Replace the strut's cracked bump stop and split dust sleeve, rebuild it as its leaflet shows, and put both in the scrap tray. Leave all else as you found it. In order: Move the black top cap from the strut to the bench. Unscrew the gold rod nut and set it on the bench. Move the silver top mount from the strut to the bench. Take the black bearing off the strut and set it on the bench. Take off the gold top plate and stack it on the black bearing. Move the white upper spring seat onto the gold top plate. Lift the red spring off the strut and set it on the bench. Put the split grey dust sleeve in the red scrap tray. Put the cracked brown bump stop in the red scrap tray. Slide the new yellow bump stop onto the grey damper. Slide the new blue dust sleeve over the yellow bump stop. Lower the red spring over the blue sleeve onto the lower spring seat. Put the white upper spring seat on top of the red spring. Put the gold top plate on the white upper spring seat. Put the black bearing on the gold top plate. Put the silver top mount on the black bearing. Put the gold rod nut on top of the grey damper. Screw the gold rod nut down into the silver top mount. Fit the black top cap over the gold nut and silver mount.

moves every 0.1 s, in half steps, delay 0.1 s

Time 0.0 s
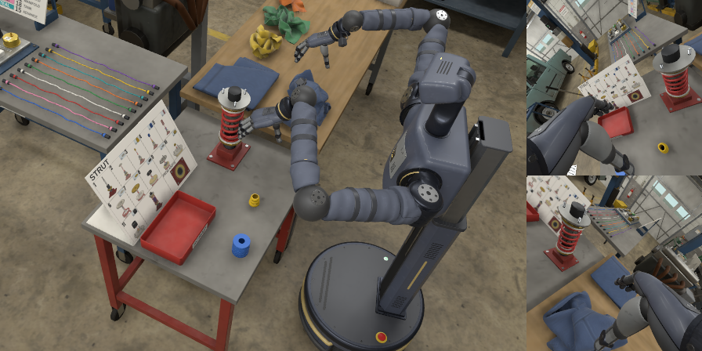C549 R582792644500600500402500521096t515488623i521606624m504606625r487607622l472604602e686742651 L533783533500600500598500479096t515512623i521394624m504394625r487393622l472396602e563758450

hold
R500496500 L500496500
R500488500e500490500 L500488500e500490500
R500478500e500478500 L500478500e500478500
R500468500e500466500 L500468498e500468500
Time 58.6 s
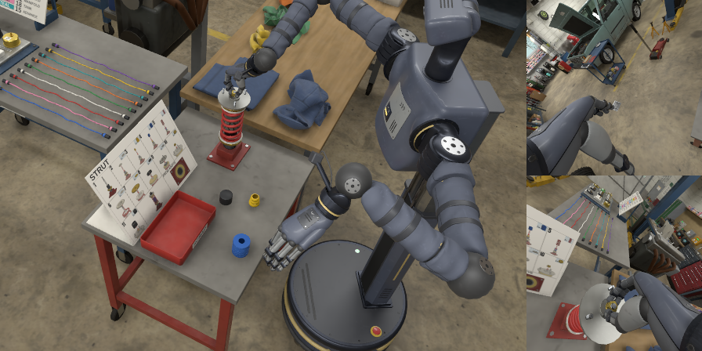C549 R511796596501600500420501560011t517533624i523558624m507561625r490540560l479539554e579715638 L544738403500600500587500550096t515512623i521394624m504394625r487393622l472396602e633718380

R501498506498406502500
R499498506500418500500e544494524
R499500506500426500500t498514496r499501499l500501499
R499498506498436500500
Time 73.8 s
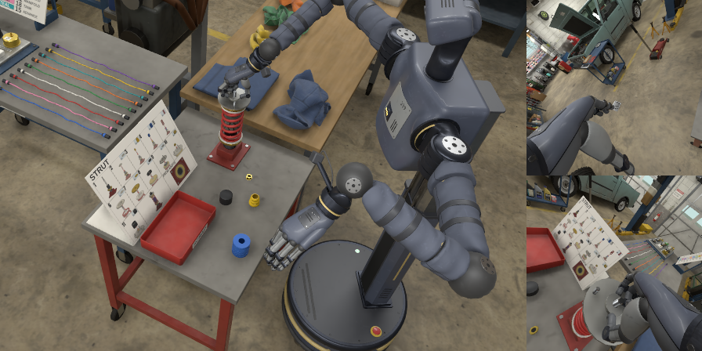C549 R511804597500600491400499493021t517522607i517572608m506543574r490540566l479539559e592720647 L544737403500600500587500550096t515512623i521394624m504394625r487393622l472396602e633718380

Rt502520493i504478490m500500497r500500497l501500498
Rt502521492m500500497r500500497l501501498
Rm500500497l501501498
Rm500500497r500500497l500500498
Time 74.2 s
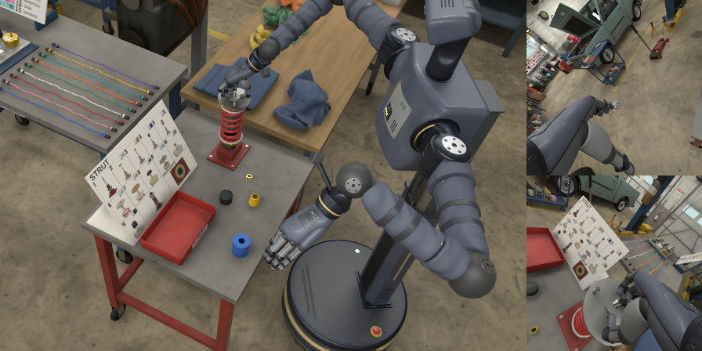C549 R511804597500600491400500493021t517522606i517571607m506544569r490540561l479540555e592720647 L544737403500600500587500550096t515512623i521394624m504394625r487393622l472396602e633718380

Rm500500497l500500498
R502504502
R502494502m500500497r500501498l500501498
R502480500
R500464500
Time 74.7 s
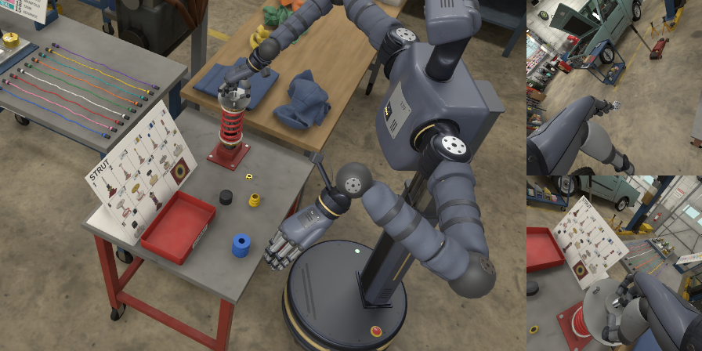C549 R511804597501600491400500492021t517522607i517571608m506544566r490540559l479540553e593719648 L544737403500600500587500550096t515512623i521394624m504394625r487393622l472396602e633718380

R502452500t501522491m500501498r499501499l500501499
R506438499500504500500
R513430495500508500500
R533442487500512500500r500501499
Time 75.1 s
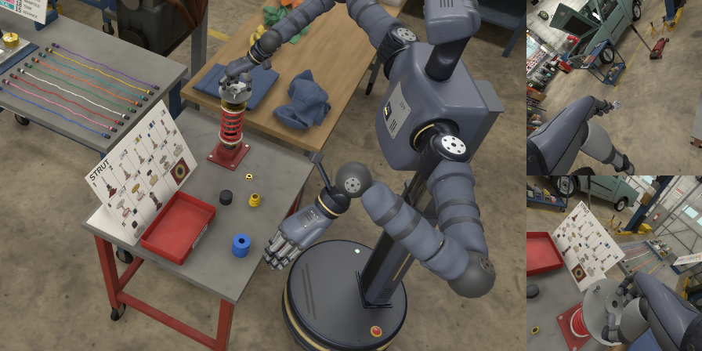C549 R511794597501600491400500494021t518522607i517571608m506544563r490541557l478541551e596717649 L544737403500600500587500550096t515512623i521394624m504394625r487393622l472396602e633718380

R556462479500518500500
R579486474500522500500
R591508469500524500500
R591530469500526498500
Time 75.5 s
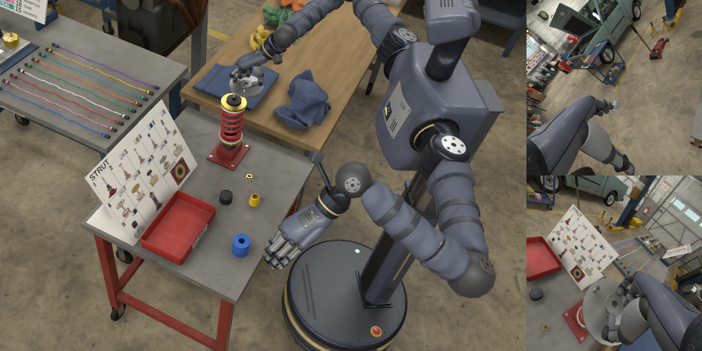C549 R523785593499600491400500507021t518522607i517571608m506545563r490542556l478542551e603718652 L544737403500600500587500550096t515512623i521394624m504394625r487393622l472396602e633718380

R583548470500526498500
R569568475500524500500
R554584479500524500500
R542594484500526498500
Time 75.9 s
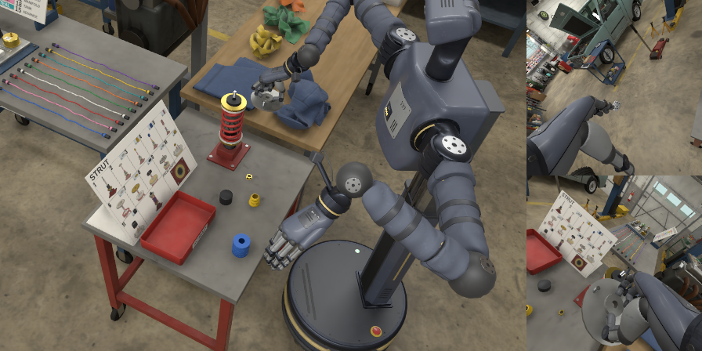C549 R541796587497600492403499526021t518522607i517571608m506545563r490542556l478542551e603721652 L544737403500600500587500550096t515512623i521394624m504394625r487393622l472396602e633718380

R533598487500526498500
R527600491500526500500
R521602492500526500500
R517602494500526500500
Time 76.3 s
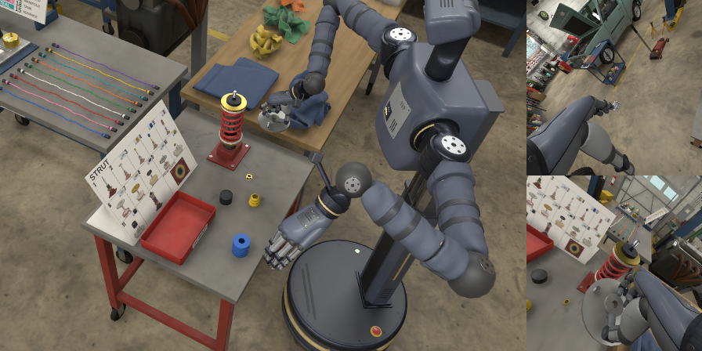C549 R548817584496600493410500544021t518522607i517571608m506545563r490542556l478542551e590731646 L544737403500600500587500550096t515512623i521394624m504394625r487393622l472396602e633718380

R515602495500526500500
R512602497500526500500
R508602499500526500500
R506600499500526500500
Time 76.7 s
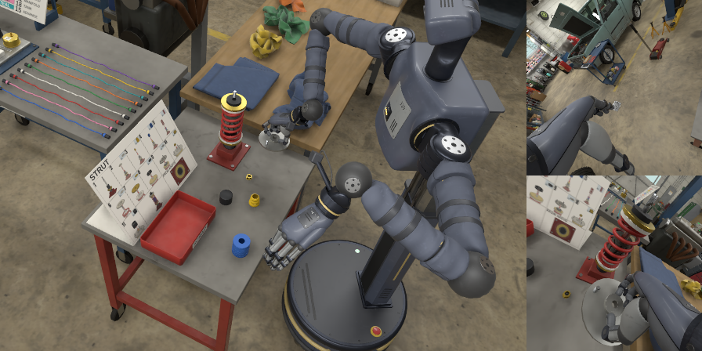C549 R551840583495600493421500561021t518522607i517571608m506545563r490542556l478542551e582746636 L544737403500600500587500550096t515512623i521394624m504394625r487393622l472396602e633718380

R504600498500524500500
R504590498500522500500
R504578498500520500500
R502562500500514500500
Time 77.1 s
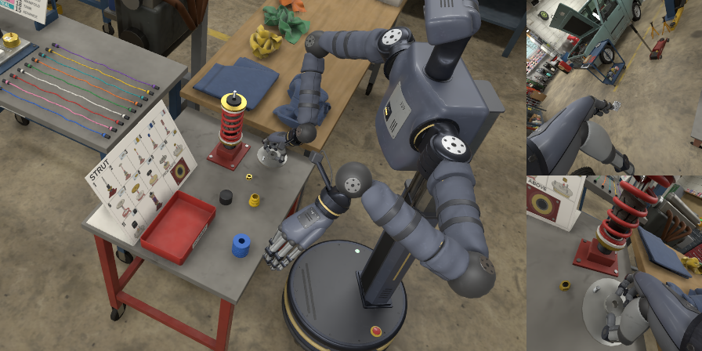C549 R552862583494600494433500574021t518522607i517571608m506545563r490542556l478542551e581762626 L544737403500600500587500550096t515512623i521394624m504394625r487393622l472396602e633718380

R502548500
R500532500500502500500
R500520500
R500508502t500521491r500501499
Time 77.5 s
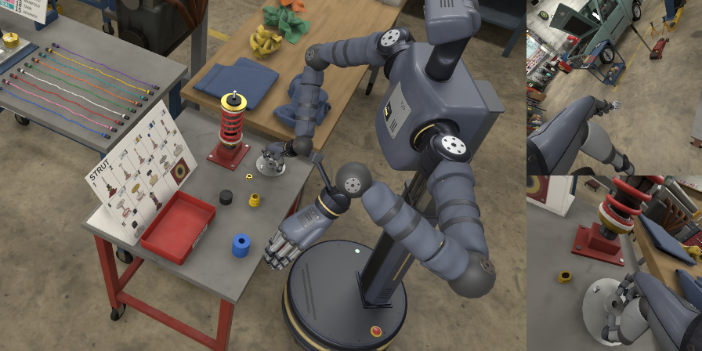C549 R553874583493600495438500579021t518522607i517571608m506545563r490542556l478542551e582769620 L544737403500600500587500550096t515512623i521394624m504394625r487393622l472396602e633718380

hold
hold
hold
R502506500500500500500t499512496i502487495
Rt500501500i500498500
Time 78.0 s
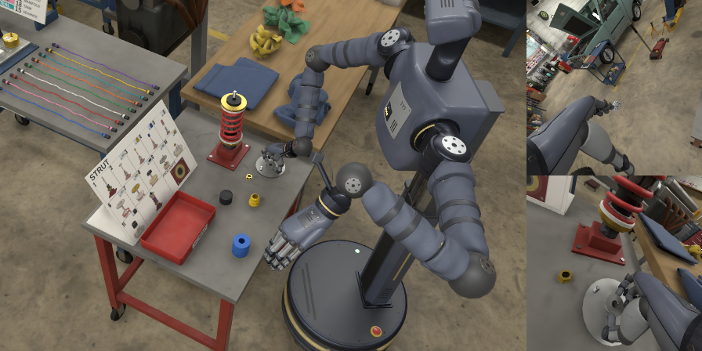C549 R552875583493600495439500579021t517522607i517571608m506545563r490543556l478542551e582770620 L544737403500600500587500550096t515512623i521394624m504394625r487393622l472396602e633718380

Rt500499500i500501500
Rt500497500i500503500
Rt499496500i499504500
Rt498492503i498508502m500499502r500499502l500499501
Rt498492504i499509502m500499506r500498504
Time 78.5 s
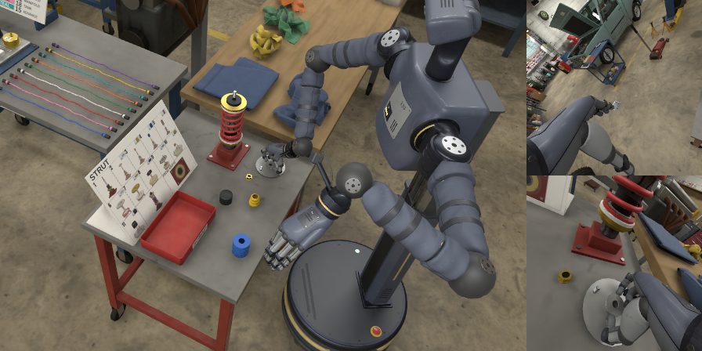C549 R552875583493600495439500579024t517520606i516574607m506545563r490543556l478542551e582770620 L544737403500600500587500550096t515512623i521394624m504394625r487393622l472396602e633718380

Rt498491504i499508502m500499508l501498505
R504506500t498491503m500499507r500499506l501499504
Rt498491503i499503501m500500505r500499505
R506502501t498491503m500500503r500500504l500500502
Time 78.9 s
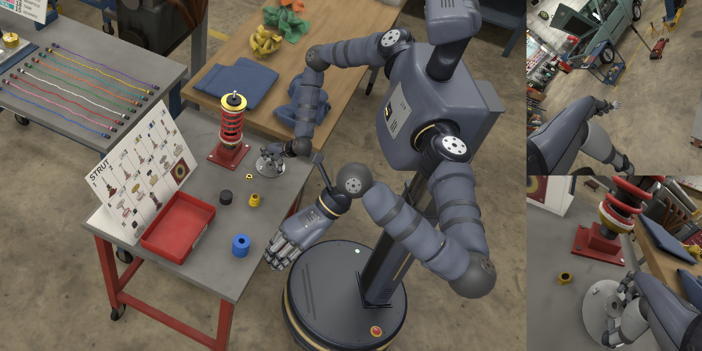C549 R552874583493600495439500579032t515516608i515582609m506543571r490541562l479540555e582769620 L544737403500600500587500550096t515512623i521394624m504394625r487393622l472396602e633718380

R506490499m500501502r500500502
R504472498i500498500r500500502l500500502
R500454500t500501499i500497499m500500501e492474517
R500450500t501506498l500500502
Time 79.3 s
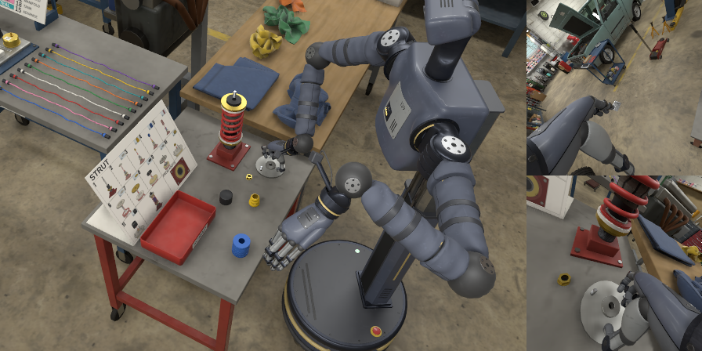C549 R553870583493600494439500579040t514508611i515582610m506544574r490540565l478540557e582768622 L544737403500600500587500550096t515512623i521394624m504394625r487393622l472396602e633718380

R500458500r500500501
R500472500t501504498i500499500
hold
hold
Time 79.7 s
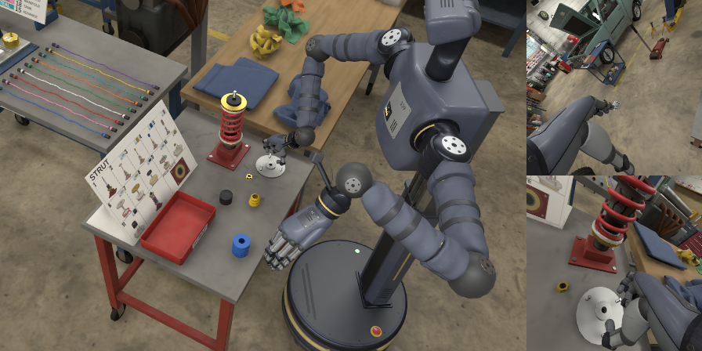C549 R553862583493600495439500579032t515514609i515580609m506543574r490540566l478540559e581763625 L544737403500600500587500550096t515512623i521394624m504394625r487393622l472396602e633718380

hold
Rt500500501i500501502
Rt501496507i501506509m500501510
Rt504488513i502515514m499510530
Rt501480514i504521513m499538547
Rt498479508i507518506m500553540
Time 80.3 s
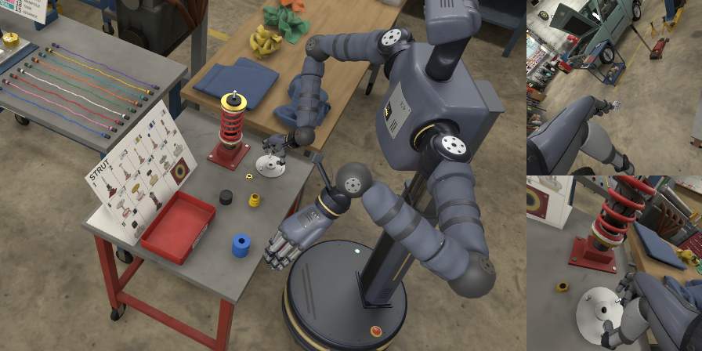C549 R553862583493600495439500579041t517510615i516587618m506544586r490540566l478540559e581763625 L544737403500600500587500550096t515512623i521394624m504394625r487393622l472396602e633718380

Rt499485502m501546521
Rt498493499i504503499m501529503
Rm501515500
Rt499499500i501501500m501508499
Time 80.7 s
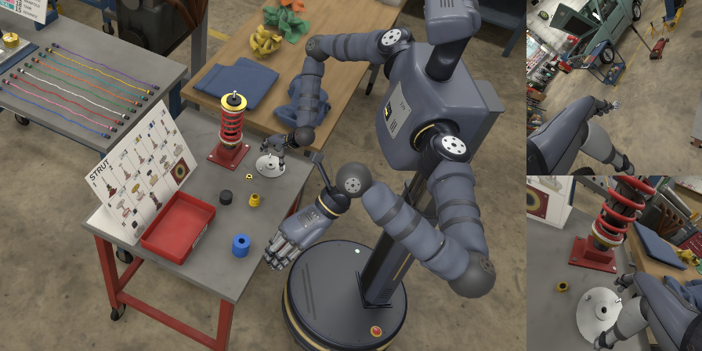C549 R553862583493600495439500579096t516489623i523605624m506598626r490540566l478540559e581763625 L544737403500600500587500550096t515512623i521394624m504394625r487393622l472396602e633718380

hold
hold
Rm500501500
R500484500500498500500t500507501i500493501m500492500
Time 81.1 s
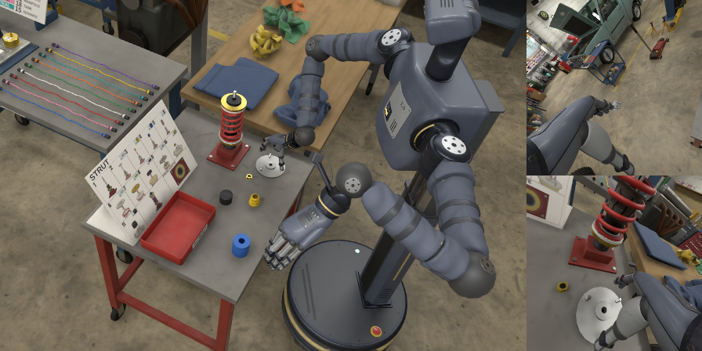C549 R553862583493600495439500579096t515488623i524606624m507606625r490540566l478540559e581763625 L544737403500600500587500550096t515512623i521394624m504394625r487393622l472396602e633718380

R500450500500492500500t500511501i500488501m500487500
R498420502502488498500t500512501i500487501e499452534
R498402502502484498500t500512500i500489500m500488500e500440538
R496394502502482498500t500509501i500496500m500495500r500500499e508436541
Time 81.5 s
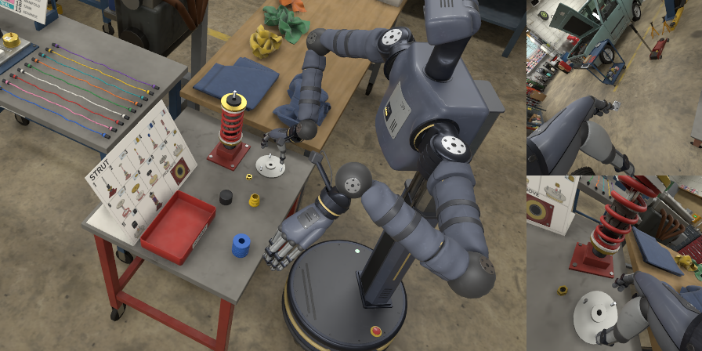C549 R552852583494600495435500576081t515498624i524594625m507595625r490540566l478540559e582757630 L544737403500600500587500550096t515512623i521394624m504394625r487393622l472396602e633718380

R494390501502482498500t500502500m500498500r499500500e514436542
R490390503500482498500t500508500i500497500m500497500r500500499e516434538
R487392505502482496500t501522498i499489500m500489499r500500498l501500498
R481392504502482496500t500503500i500498500m500497500r501500500l501500500
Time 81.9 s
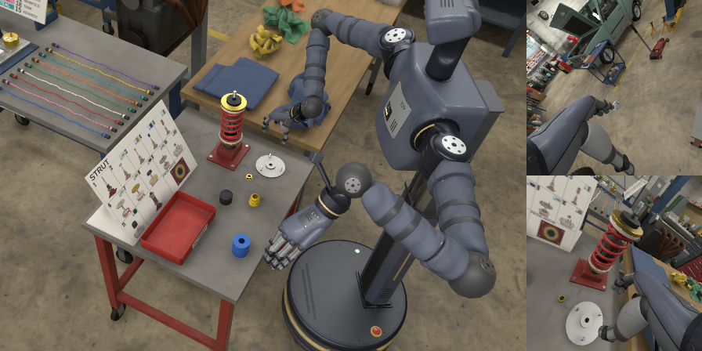C549 R551828583495600496425500566069t515506625i524590626m507589625r490540566l478540559e584743639 L544737403500600500587500550096t515512623i521394624m504394625r487393622l472396602e633718380

R477394506502482498500t500494500m500502500r500500501
R471396509502482498500
R463398512502482498500
R450406517502482498500e528454521
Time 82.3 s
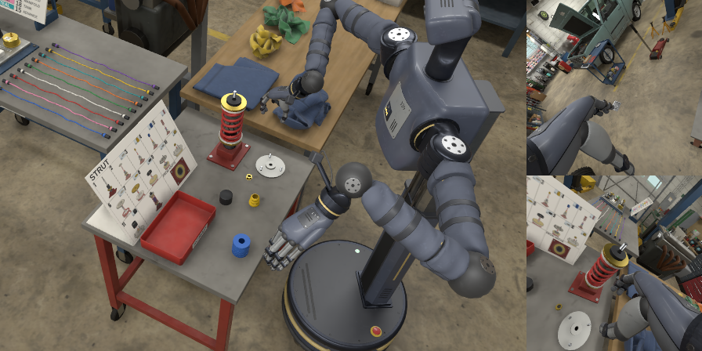C549 R546805585498600497417500555063t515508625i524587626m507587625r490540566l479539559e591731646 L544737403500600500587500550096t515512623i521394624m504394625r487393622l472396602e633718380

R436420522502482498500e519462512
R419438526502484500500e509474507
R407458531502482500500e498482500
R404482533502482498500e486488495
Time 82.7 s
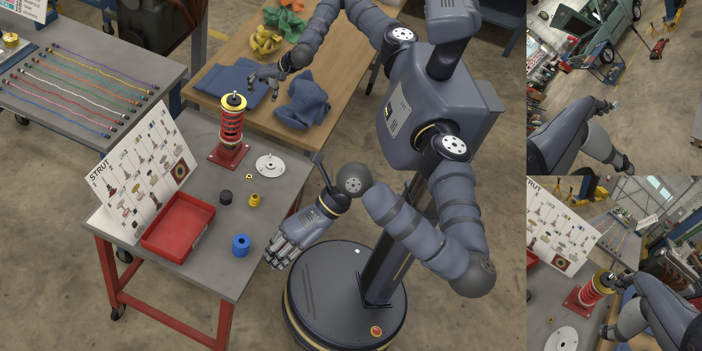C549 R532787589499600499410500544066t515507625i524587626m507588625r490540566l479540559e595723649 L544737403500600500587500550096t515512623i521394624m504394625r487393622l472396602e633718380

R411502531502484500500
R429528523502486500500
R458556514500490500500
R483570506500494502500
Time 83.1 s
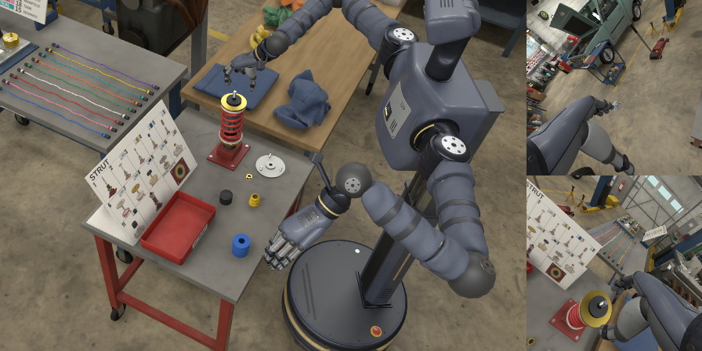C549 R514787596501600500405501532066t515507625i524587626m507588625r490540566l479540559e591722647 L544737403500600500587500550096t515512623i521394624m504394625r487393622l472396602e633718380

R498568502
R502556500
R502538500
R502522498
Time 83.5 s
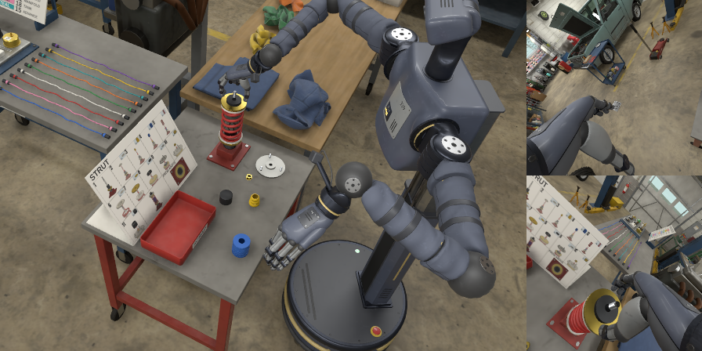C549 R511801597500600500405500530066t515507625i524587626m507588625r490540566l479540559e589727645 L544737403500600500587500550096t515512623i521394624m504394625r487393622l472396602e633718380

R502510500
hold
hold
hold
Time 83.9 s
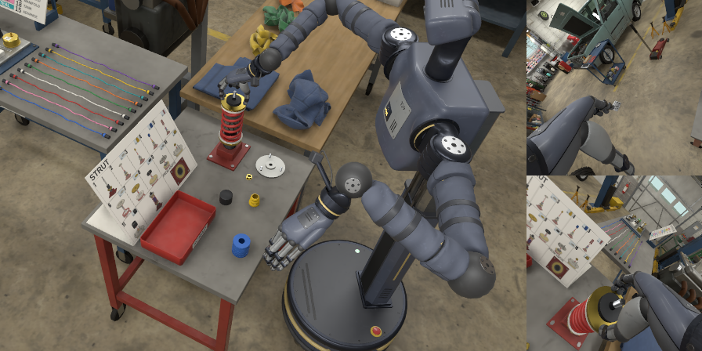C549 R511804597500600500405500530066t515506625i524587626m507588625r490540566l479540559e588728645 L544737403500600500587500550096t515512623i521394624m504394625r487393622l472396602e633718380

Rt500507500i500493500m500492501
Rt500512500i500488500m500488501
Rt500500499m500488500
R500502500t500501500i500499500m500499500
Rt500504500i500499500m500499499r500500499
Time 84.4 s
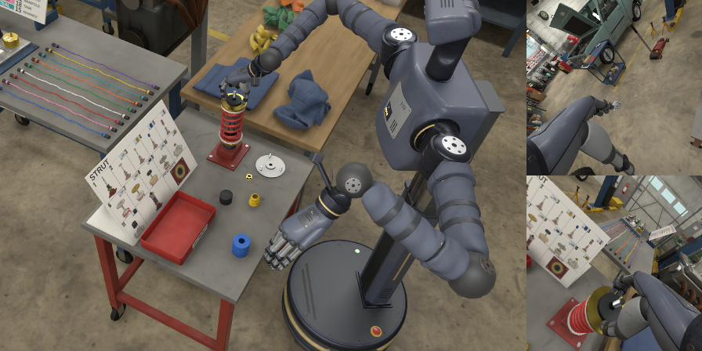C549 R511803597499600500405500530050t515513625i524578626m507579626r490540566l479540559e588728645 L544737403500600500587500550096t515512623i521394624m504394625r487393622l472396602e633718380

Rt501513499i499496499m500497499r500500497l500500497
Rt501515499i499494499m500495499
Rr500500497
Rt501514498i500491499m500491498r500500497l501501498
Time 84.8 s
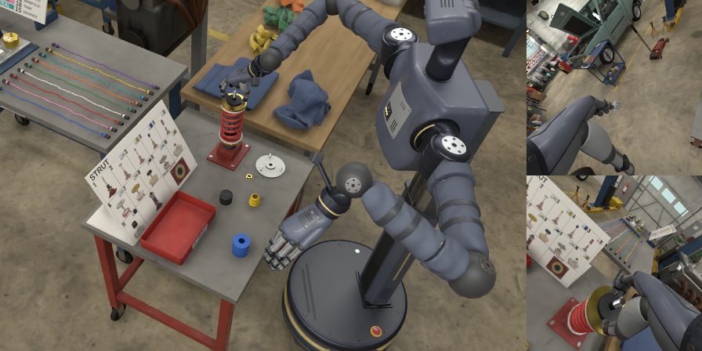C549 R511804597500600500405500530048t515515624i523578625m507578625r490540564l479540557e588728645 L544737403500600500587500550096t515512623i521394624m504394625r487393622l472396602e633718380

Rl501501498
Rr500500497l500501498
R500496500
R500482500r500501497l500500498
R500466500
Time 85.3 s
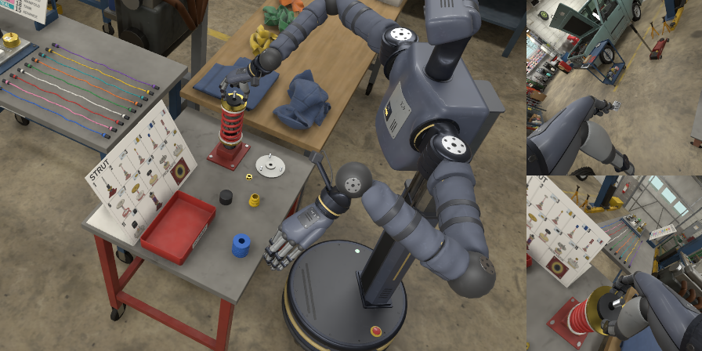C549 R511803597500600500405500530047t515516624i524577625m507577625r490540560l479541554e588728645 L544737403500600500587500550096t515512623i521394624m504394625r487393622l472396602e633718380

R500454498r500501498l500501498e506482505
R500444498e506478505
R500432498m499493499r500501498l500501498e506474505
R495434487500498498500
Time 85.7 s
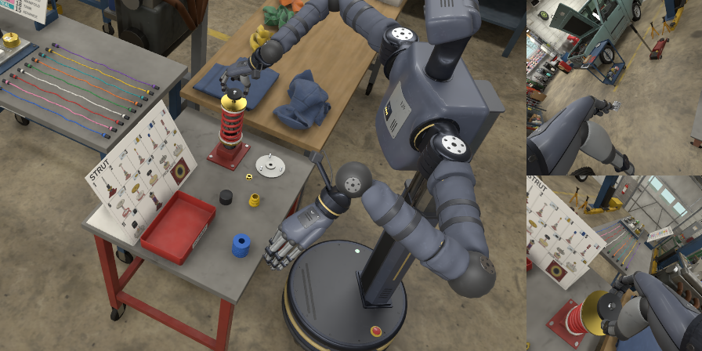C549 R511794597500600500405500530047t515515624i524577625m507577625r490541557l478542552e590724646 L544737403500600500587500550096t515512623i521394624m504394625r487393622l472396602e633718380

R487454469
R479488448500498500500t501515498r499501499
R471520427
R466544416500498500500
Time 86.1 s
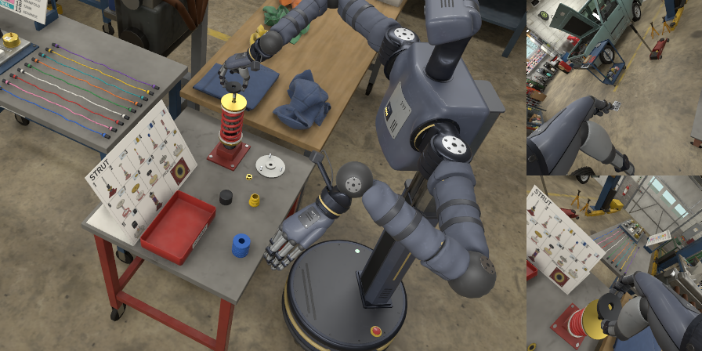C549 R509785590500600500404500529046t515515624i524577625m506577625r490542556l478542551e585721643 L544737403500600500587500550096t515512623i521394624m504394625r487393622l472396602e633718380

R468560416500496500500
R473572427
R478584440500498500500e449534443
R483594450500498502500
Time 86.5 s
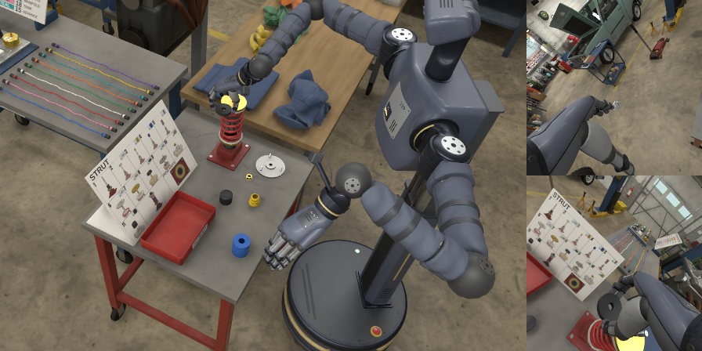C549 R502797573501600500404501527046t515515624i524577625m506577625r490543556l478542550e571728631 L544738403500600500587500550096t515512623i521394624m504394625r487393622l472396602e633718380

R486600460500496502500
R489604471
R490606479500498502500e484552456
R494608483500498502500
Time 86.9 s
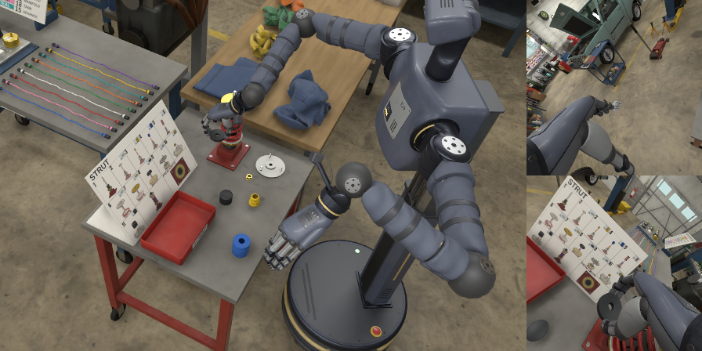C549 R499819563501600500403501525046t515515624i524577625m506577625r490543556l478542550e564738620 L544737403500600500587500550096t515512623i521394624m504394625r487393622l472396602e633718380

R495608487500496500500
R497610492
R499608494500498502500e503560452
R500606496500498502500e505558448
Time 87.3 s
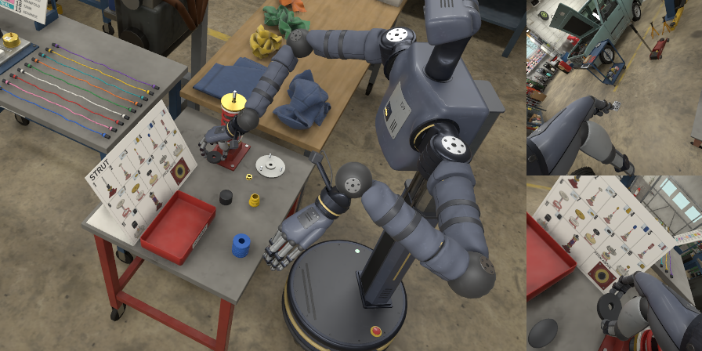C549 R497843560501600500403501523046t515515624i524577625m506577625r490543556l478542550e562751609 L544737403500600500587500550096t515512623i521394624m504394625r487393622l472396602e633718380

R498598500e509556449
R500584502500498502500e513552453
R502566502e512542461
R502548504
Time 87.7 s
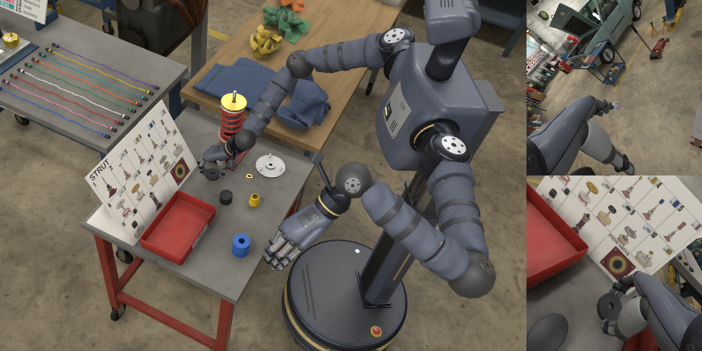C549 R497864559501600500402501521046t515515624i524577625m506577625r490543556l478542550e564763598 L544737403500600500587500550096t515512623i521394624m504394625r487393622l472396602e633718380

R500530504
R500516502
R500508500
hold
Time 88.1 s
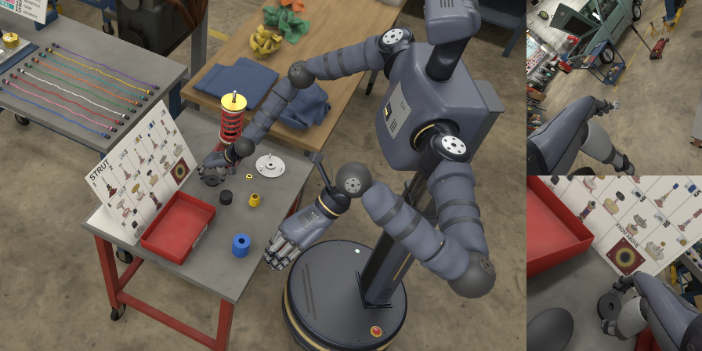C549 R497872559500600500402500521046t515515624i524577625m506576625r490543556l478542550e566768593 L544737403500600500587500550096t515512623i521394624m504394625r487393622l472396602e633718380

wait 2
Rt500508499i499496499m501496499
Rt500501500i500499500m500499500
Rt500499500i500501500m500501500
Rt500498500i500503500m500503500
Rt500497500i500504500m500504500
Rt500493500i500508500m500508500r500499502l500499501
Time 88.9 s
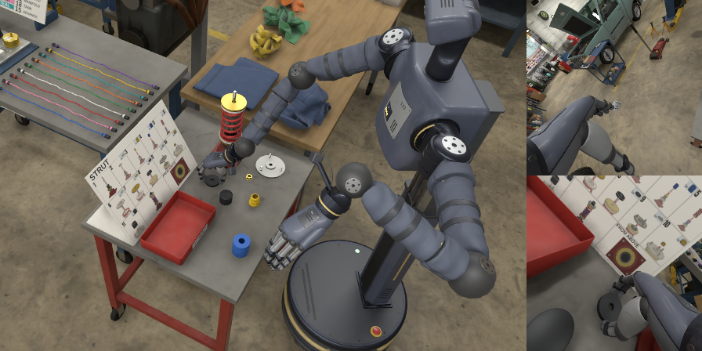C549 R497872559500600500402500521050t515513624i524578625m506578625r490543556l478542550e566768593 L544737403500600500587500550096t515512623i521394624m504394625r487393622l472396602e633718380

Rt500483500i500515500m500518500r500499504l500499503
Rt501473498i500523500m500529499r500498507l501498506
Rt501471494i499523497m500533497l500499504
Rt500488497i499512498m500527496
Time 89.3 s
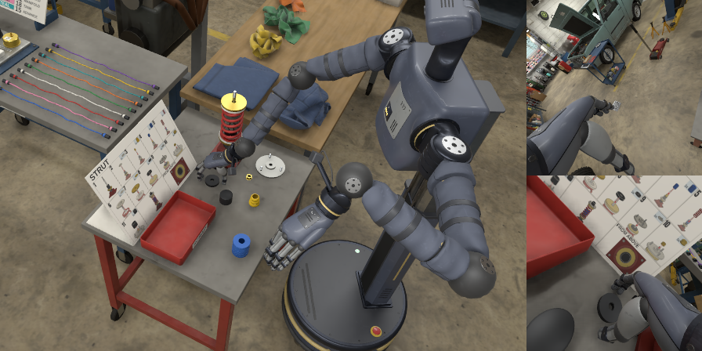C549 R497872559500600500402500521082t515497625i524595626m506594625r490541559l478541554e566769593 L544737403500600500587500550096t515512623i521394624m504394625r487393622l472396602e633718380

Rt499500500i500502499m500512498r500500502l500500502
Rt500506502m500494502r500500502
R500488500m500488503r500500502
R500464500r500500502l501500502
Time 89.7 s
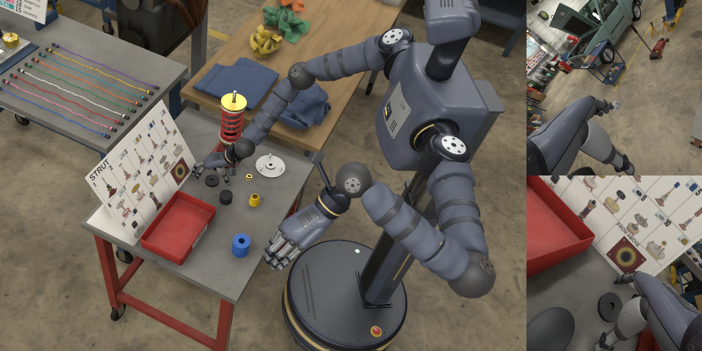C549 R497872559500600500402500521096t515486622i524606624m506617623r490540564l478540557e566769593 L544737403500600500587500550096t515512623i521394624m504394625r487393622l472396602e633718380

R500438502m500495501r500500502
R500416504e485444555
R502400504l500499501e484434557
R503396506e491434555
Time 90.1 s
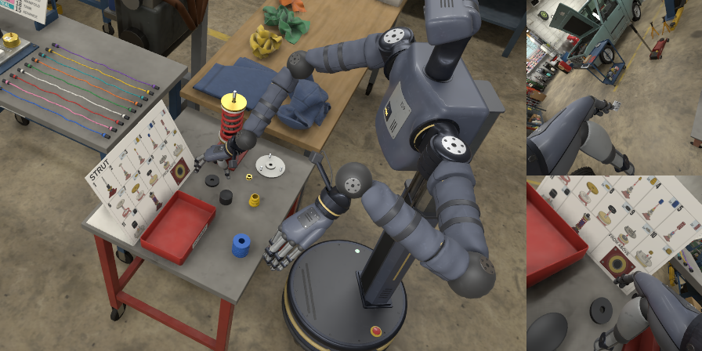C549 R497860559499600500402500521096t515488623i524606624m506607625r490540566l479540559e564761601 L544737403500600500587500550096t515512623i521394624m504394625r487393622l472396602e633718380

R505396509
R505396513
R506396517
R508398521e507438547
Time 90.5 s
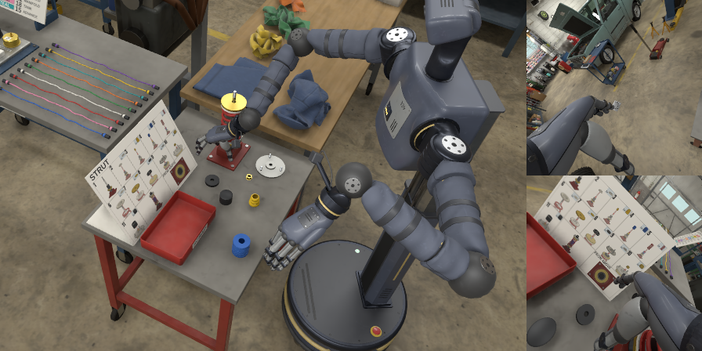C549 R498837561499600500402499521096t515488623i524606624m506606625r490540566l478539560e563748613 L544737403500600500587500550096t515512623i521394624m504394625r487393622l472396602e633718380

R509400527e511434547
R513402535
R518406544
R521412554
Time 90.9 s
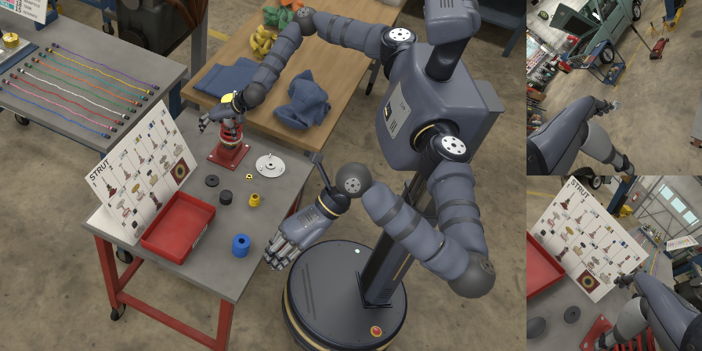C549 R500815567499600500402499521096t515488623i524606624m506606625r490540566l478539560e566735624 L544738403500600500587500550096t515512623i521394624m504394625r487393622l472396602e633718380

R526422565
R529434575
R530444579e567468557
R529452577e567470551
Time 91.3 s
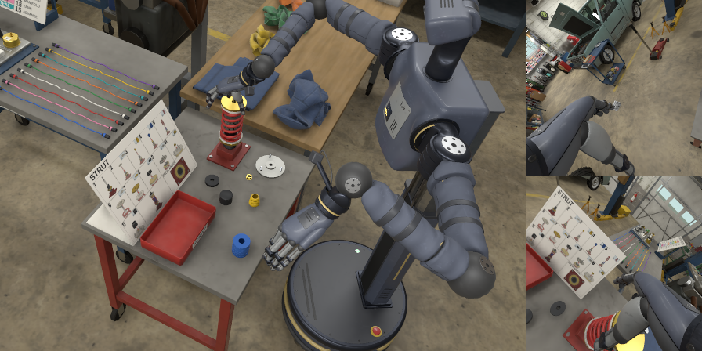C549 R505798581500600500402500521096t515488623i524606624m506606625r490540566l478539560e578726638 L544737403500600500587500550096t515512623i521394624m504394625r487393622l472396602e633718380

R526468567
R519492548
R509518527
R503546510
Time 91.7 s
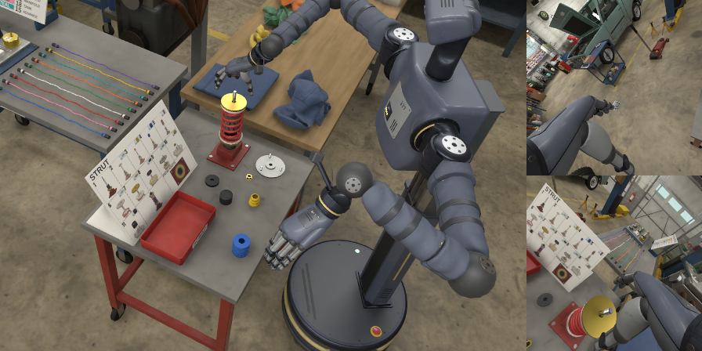C549 R511791595500600500402500521096t515488623i524606624m506606625r490540566l478539560e591722646 L544737403500600500587500550096t515512623i521394624m504394625r487393622l472396602e633718380

R500562502
R500560500
R500546500
R502532500
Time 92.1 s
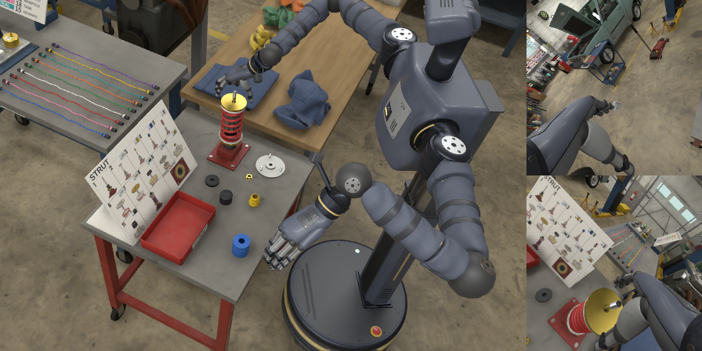C549 R511802597500600500402500521096t515488623i524606624m506606625r490540566l478539560e590726646 L544737403500600500587500550096t515512623i521394624m504394625r487393622l472396602e633718380

R502520500
hold
hold
hold
